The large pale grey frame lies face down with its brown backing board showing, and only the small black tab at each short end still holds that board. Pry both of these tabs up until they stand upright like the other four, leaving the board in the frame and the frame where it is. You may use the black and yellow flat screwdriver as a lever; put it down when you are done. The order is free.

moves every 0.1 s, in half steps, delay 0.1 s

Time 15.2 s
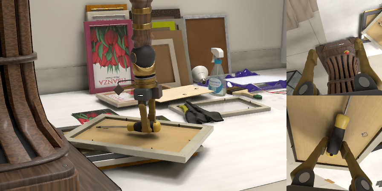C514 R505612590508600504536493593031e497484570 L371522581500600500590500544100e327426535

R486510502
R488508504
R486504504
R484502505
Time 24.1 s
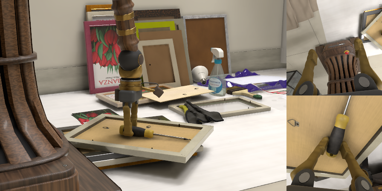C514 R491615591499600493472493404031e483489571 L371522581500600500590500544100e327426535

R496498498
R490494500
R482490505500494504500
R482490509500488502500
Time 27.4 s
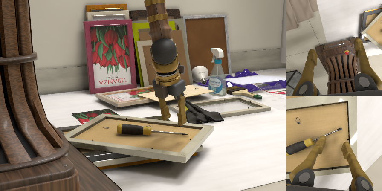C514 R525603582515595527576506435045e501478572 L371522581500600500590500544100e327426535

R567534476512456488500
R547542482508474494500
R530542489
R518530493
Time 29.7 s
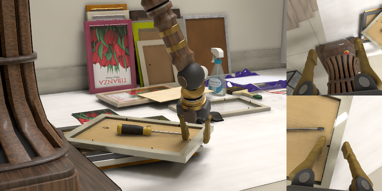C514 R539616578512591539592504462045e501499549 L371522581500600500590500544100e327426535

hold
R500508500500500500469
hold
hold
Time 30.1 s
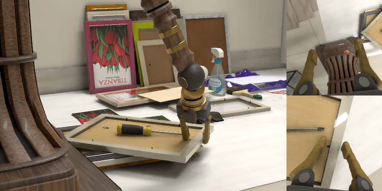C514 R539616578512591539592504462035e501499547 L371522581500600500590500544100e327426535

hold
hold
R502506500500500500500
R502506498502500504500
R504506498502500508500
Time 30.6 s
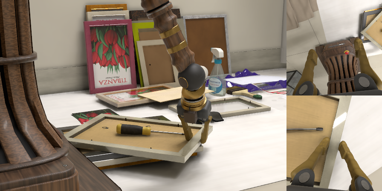C514 R539616578512591539592504462026e501500547 L371522581500600500590500544100e327426535

R506504498504500510500
R506504498504500512500
R506504498504500512500
hold
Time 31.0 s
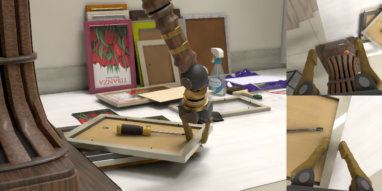C514 R540616578509591540592508462026e502501544 L371522581500600500590500544100e327426535

hold
hold
hold
hold
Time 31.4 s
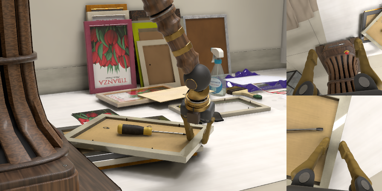C514 R540616578507591541592510462026e502502539 L371522581500600500590500544100e327426535

R502502498502500504516
hold
hold
hold
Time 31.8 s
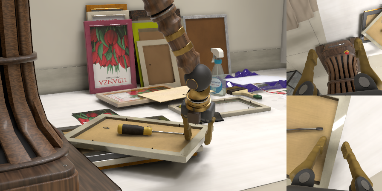C514 R540616578506591542592511462042e503502540 L371522581500600500590500544100e327426535

R500504502
R500494502
R496480504500500500504
R484460511
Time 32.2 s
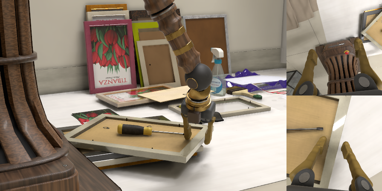C514 R540615578506591542592512462042e503501541 L371522581500600500590500544100e327426535

R466446515
R435450526500500498500
R407464537498500498500
R384480548496500496500
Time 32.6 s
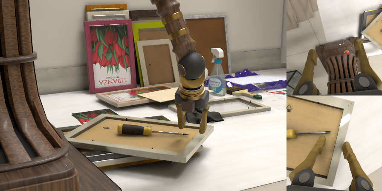C514 R534607581507590542592511462046e504490558 L371522581500600500590500544100e327426535

R372490554496500494500
R366494556496500494500
R364494557496500494500
R364494559496500494500
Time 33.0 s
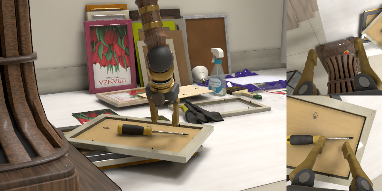C514 R514605589509591540592507462046e496483571 L371522581500600500590500544100e327426535

R364494559498500492500
R362496559498500492500
R364496559498500492500
R362494559498500492500
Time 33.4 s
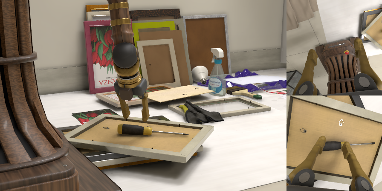C514 R493604598513591539592503461046e480480579 L371522581500600500590500544100e327426535

R364494559496500492500
R368496556
R378502552498500494500
R397516541498500494500
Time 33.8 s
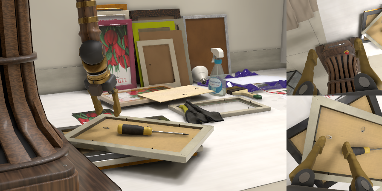C514 R472603607517591537592499462046e460478582 L371522581500600500590500544100e327426535

R421530531
R449536518500500496500
R464532507500500500500
R478520501
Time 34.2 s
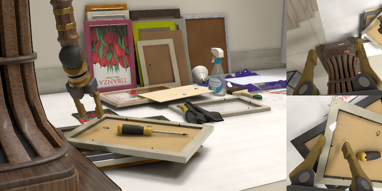C514 R459609612520591536592495461046e444485573 L371522581500600500590500544100e327426535

R490508496
hold
hold
hold
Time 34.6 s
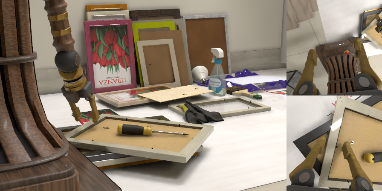C514 R457610612519591536592496462046e442487571 L371522581500600500590500544100e327426535

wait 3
R508492492
hold
R508492492
hold
hold
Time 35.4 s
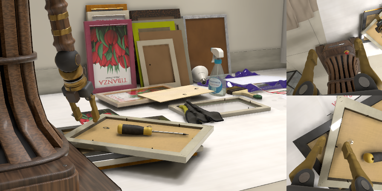C514 R457610612519591536592496462046e443487571 L371522581500600500590500544100e327426535

hold
R510504494500500498500
R508512492
R504520492e495540460
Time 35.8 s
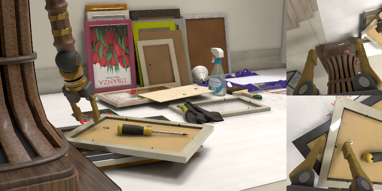C514 R458611612520591536592495461046e443487571 L371522581500600500590500544100e327426535

R500524490498500500500e507542462
R500522490498500502500e521534473
R502516488e527524483
hold
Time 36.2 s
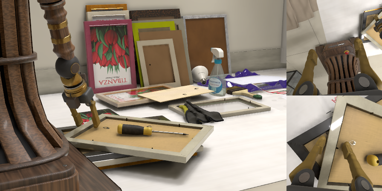C514 R457615612520591535592495462046e443494565 L371522581500600500590500544100e327426535

R506498494
R506496494502500500468
hold
hold
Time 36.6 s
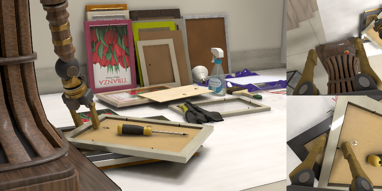C514 R457616612520591535592494462039e446495564 L371522581500600500590500544100e327426535

hold
R506496490
R506496490500502502500
hold
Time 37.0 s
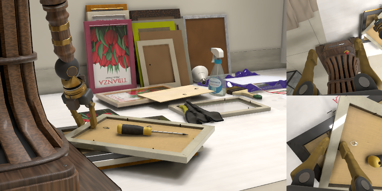C514 R457616612520591535592494462026e446495564 L371522581500600500590500544100e327426535

R504496490500502500500
R502494492498502496500
R500494492498502492500
R498492494496500490500
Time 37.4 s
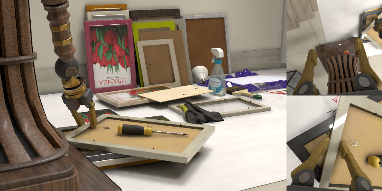C514 R457616613521591535592493462026e447495564 L371522581500600500590500544100e327426535

R500492492496500490500
R500492492496500490500
hold
hold
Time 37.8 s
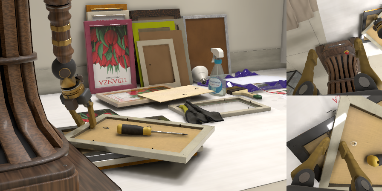C514 R456616613525591533592489462026e450497564 L371522581500600500590500544100e327426535

hold
hold
hold
R502492494500500500500
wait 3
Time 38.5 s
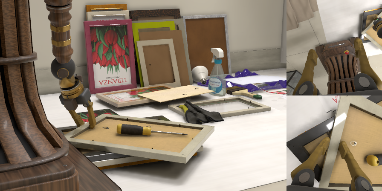C514 R456616613525591533592488462026e450497564 L371522581500600500590500544100e327426535

R502492494500500500516
hold
hold
hold
hold
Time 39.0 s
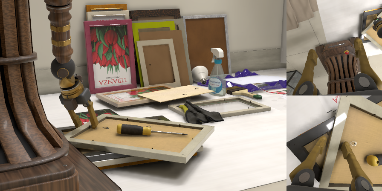C514 R456616613525591533592488462042e450497564 L371522581500600500590500544100e327426535

R498488488
R500474486
R499462480498498498500
R509450480498496496500
R515444477498492496500e425442525
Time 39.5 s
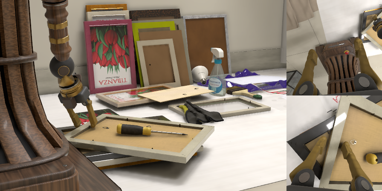C514 R456614612525591533592488463042e445493567 L371522581500600500590500544100e327426535

R523448475498488496500e447448524
R525460471496480496500
R523472465492472496500
R519480461490464496500
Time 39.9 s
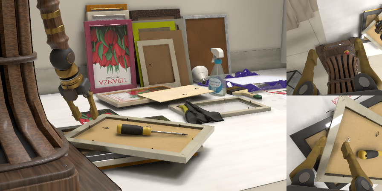C514 R457608610525591533594486469042e437485571 L371522581500600500590500544100e327426535

R516488453486450494500
R518492441482438495500
R520496433480428493500
R520496429478424493500
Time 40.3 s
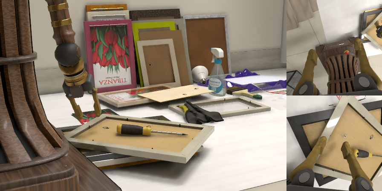C514 R460605603520592533598481493042e442479577 L371522581500600500590500544100e327426535

R520496429478422491500
R522496427478422491500
R524496427478422491500
R524496427478422491500
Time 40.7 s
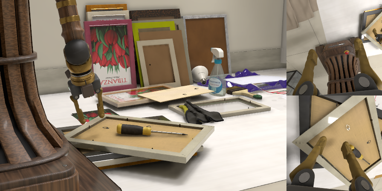C514 R463604591511596527589478540042e445477580 L371522581500600500590500544100e327426535

R524496427478422491500
R524496427478422491500
R524502429480426491500
R522510433482434493500
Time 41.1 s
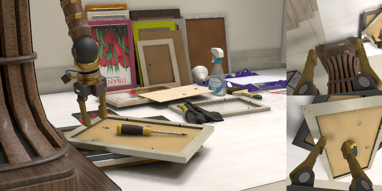C514 R467603580506598519563481576042e444478579 L371522581500600500590500544100e327426535

R520526441486450494500
R514540453492468496500
R511544466496482498500
R507538476
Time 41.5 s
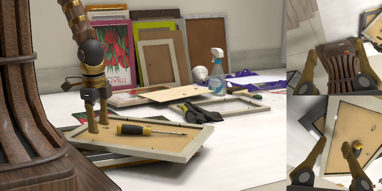C514 R470607571505599514540486591042e443484574 L371522581500600500590500544100e327426535

R506524488
R502514494500500500500
hold
hold
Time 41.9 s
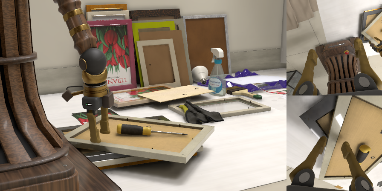C514 R471611569505599513537486592042e444487572 L371522581500600500590500544100e327426535

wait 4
R498502500
hold
hold
R500502500
hold
hold
R502510500
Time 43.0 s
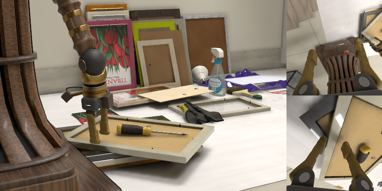C514 R470611569505599513538486592042e444487572 L371522581500600500590500544100e327426535

R502520500
R502530498500502500500
R500534498
R500530498
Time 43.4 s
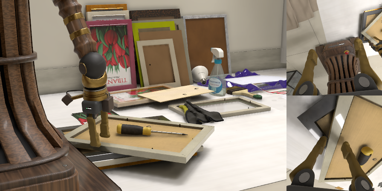C514 R471615569505599513538486591042e445489570 L371522581500600500590500544100e327426535

R500522500
hold
hold
hold
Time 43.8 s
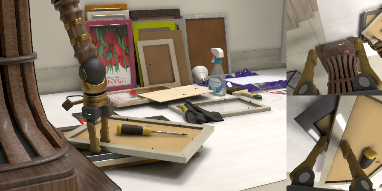C514 R471617569505599513538486591042e446491569 L371522581500600500590500544100e327426535

R500502500500500500476
hold
hold
R500502498
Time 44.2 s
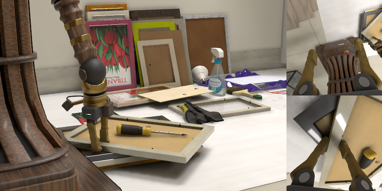C514 R471617569506599513538486591028e447491569 L371522581500600500590500544100e327426535

hold
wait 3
R502502498500496502500
R502502496500494502500
R504502492500486502500
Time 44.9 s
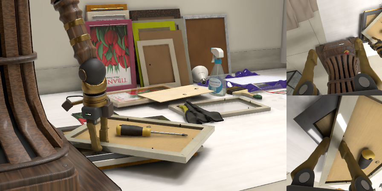C514 R471617569506599513538485591026e446491568 L371522581500600500590500544100e327426535

R506502490500480500500
R508502488500470500500
R510502488500466500500
R512504488500464500500
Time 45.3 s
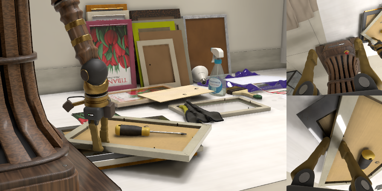C514 R471617567504599514531486594026e446492568 L371522581500600500590500544100e327426535

R514504488500464500500
R516504487500462500500
R518504489500462500500
R518504491500462500500
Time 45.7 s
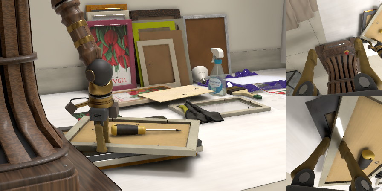C514 R474617565501599514510486599026e446494565 L371522581500600500590500544100e327426535

R518504495500460498500
R520504497500460498500
R520504497500460498500
R522504499500462498500
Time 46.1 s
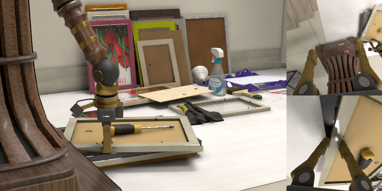C514 R476617565498599514492486599026e446496564 L371522581500600500590500544100e327426535

R522504501500462498500
R520504503500466500500
R518504503500468500500
R514504504500476500500
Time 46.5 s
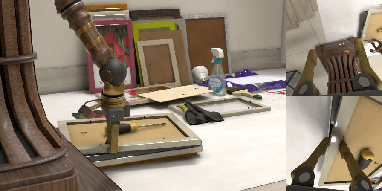C514 R480617565496599514473486595027e447497562 L371522581500600500590500544100e327426535

R510504504500480500500
hold
hold
hold
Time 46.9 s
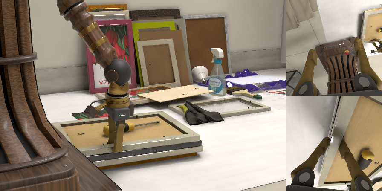C514 R481617566494599513463486592027e448498561 L371522581500600500590500544100e327426535

hold
R500502500500500500500
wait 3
R500502500500500500514
hold
hold
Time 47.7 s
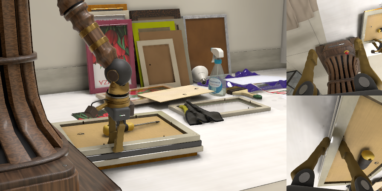C514 R481617566494599513462486592036e448498561 L371522581500600500590500544100e327426535

hold
R500496498
R500486498500498500500
R500466500500498500529
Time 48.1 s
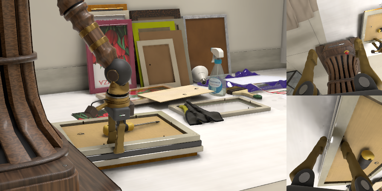C514 R481617566494599513462486592041e448498562 L371522581500600500590500544100e327426535

R502440504498498498500
R502412510496500498500
R503390518492500496500
R503376524488500494500
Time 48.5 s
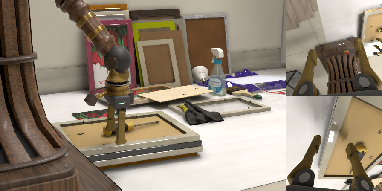C514 R482607567495599512461487591070e444493566 L371522581500600500590500544100e327426535

R503370528484500495500
R505376528482500495500
R505398522484500495500
R505426516
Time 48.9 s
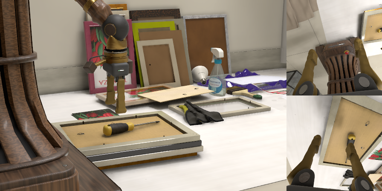C514 R482585571499600503461497592070e436474578 L371522581500600500590500544100e327426535

R504458508
R502482502496500500500
hold
hold
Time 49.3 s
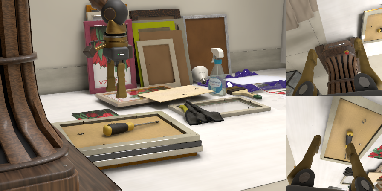C514 R482580572500600500461500592070e435469580 L371522581500600500590500544100e327426535

hold
hold
hold
hold
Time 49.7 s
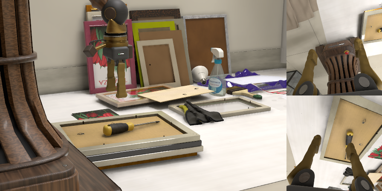C514 R482580572500600500461500592070e435469581 L371522581500600500590500544100e327426535

hold
hold
hold
hold
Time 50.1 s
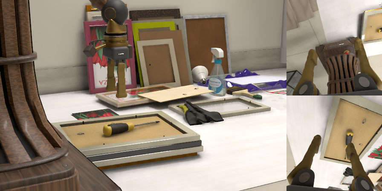C514 R482580573500600500461500592070e435469581 L371522581500600500590500544100e327426535

done
